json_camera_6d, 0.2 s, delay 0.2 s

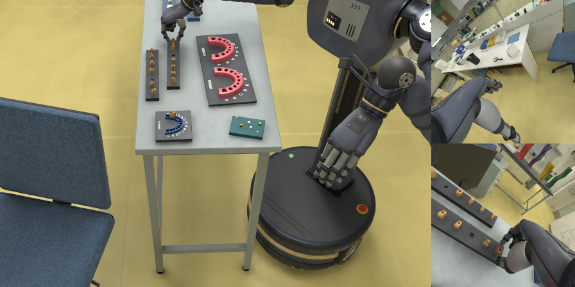R -154 -383 1850, -3 66 75, -100 2 -6, 12, tips 15 28 124, 16 66 126, 7 44 74, -10 40 66, -21 39 60. L 260 37 1103, -3 66 75, 73 -50 47, 96, tips 15 12 123, 21 -106 124, 4 -106 125, -13 -107 122, -28 -104 102. Base. Camera 1178, 3 -66 -75
{"right": {"position": [-0.154, -0.383, 1.850], "rotation": [0.055, 0.754, -0.655, -0.998, 0.020, -0.061], "gripper": 0.012, "thumb": [0.015, 0.028, 0.124], "index": [0.016, 0.066, 0.126], "middle": [0.007, 0.044, 0.074], "ring": [-0.010, 0.040, 0.066], "little": [-0.021, 0.039, 0.060]}, "left": {"position": [0.260, 0.037, 1.103], "rotation": [-0.687, -0.560, 0.463, 0.726, -0.502, 0.470], "gripper": 0.096, "thumb": [0.015, 0.012, 0.123], "index": [0.021, -0.106, 0.124], "middle": [0.004, -0.106, 0.125], "ring": [-0.013, -0.107, 0.122], "little": [-0.028, -0.104, 0.102]}, "base": [0.000, 0.000, 0.000]}

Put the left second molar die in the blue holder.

{"right": {"position": [-0.154, -0.377, 1.856], "rotation": [0.055, 0.754, -0.655, -0.998, 0.019, -0.062], "gripper": 0.012, "thumb": [0.015, 0.028, 0.124], "index": [0.015, 0.066, 0.126], "middle": [0.007, 0.044, 0.073], "ring": [-0.010, 0.040, 0.066], "little": [-0.021, 0.039, 0.060]}, "left": {"position": [0.260, 0.037, 1.103], "rotation": [-0.687, -0.560, 0.463, 0.726, -0.502, 0.470], "gripper": 0.096, "thumb": [0.015, 0.012, 0.123], "index": [0.021, -0.106, 0.124], "middle": [0.004, -0.106, 0.125], "ring": [-0.013, -0.107, 0.122], "little": [-0.028, -0.104, 0.102]}, "base": [0.000, 0.000, 0.000]}
